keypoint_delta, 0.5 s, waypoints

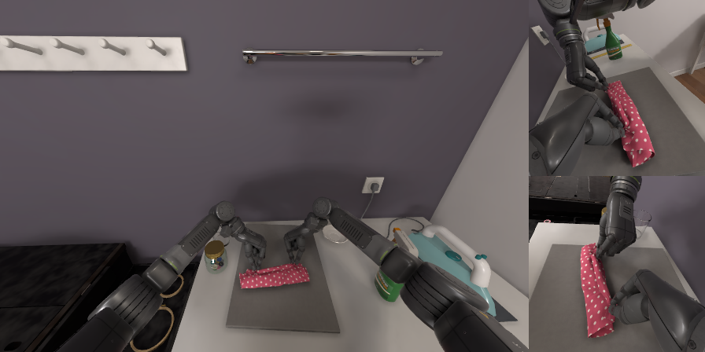R 106 549 429, -1 91 -41, -86 20 47, 0, tips 15 38 125, 17 50 125, 7 45 62, -10 43 56, -22 42 51. L -27 550 405, 6 93 -36, -99 0 -15, 0, tips 14 -40 125, 17 -53 126, 7 -45 63, -10 -43 56, -22 -42 51. Base. Camera 821, 0 45 89, 100 0 0

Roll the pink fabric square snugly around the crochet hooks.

R512528523476490481475488480t502516494i503484493m500500500r500500500l500500500 L497527526505486471505486471t502482493i503517494m500501501r500500500l501501501 B500500500
